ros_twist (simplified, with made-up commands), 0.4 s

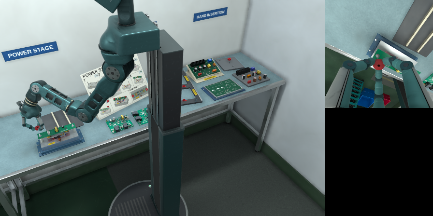R 494 -276 152, 0 0 -100, -99 -10 0, 22, tips 0 -19 152, 17 10 152, -17 10 153. Base. Camera 271 981 1145, -28 -73 -62, -93 37 -1

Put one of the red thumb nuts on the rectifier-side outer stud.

twist: {linear: {x: 0.004, y: 0.004, z: -0.024}, angular: {x: 0.00, y: 0.00, z: 0.00}}
gripper: {position: 0.007}
thumb: {thumb_x: 0.000, thumb_y: 0.000, thumb_z: 0.000}
index: {index_x: 0.000, index_y: 0.000, index_z: 0.000}
middle: {middle_x: 0.000, middle_y: 0.000, middle_z: 0.000}
cmd_vel: {linear: {x: 0.000, y: 0.000}, angular: {z: -0.002}}
